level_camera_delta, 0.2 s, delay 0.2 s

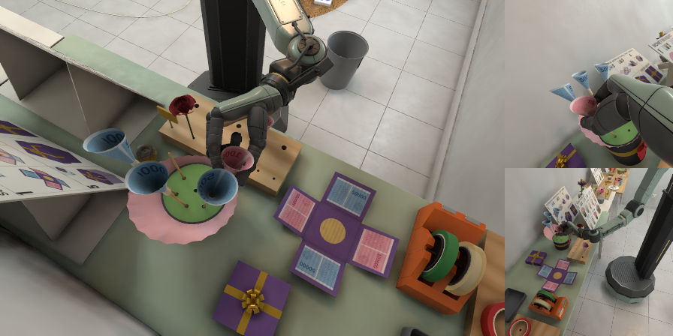R -18 414 203, -7 37 -92, -97 -25 -3, 0, tips 20 43 148, 21 71 150, 8 53 82, -13 49 73. Camera 1369, 3 89 46, 100 -4 0

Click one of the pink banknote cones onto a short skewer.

R497508500500500500501t500502499i500498499m500500500r500500500
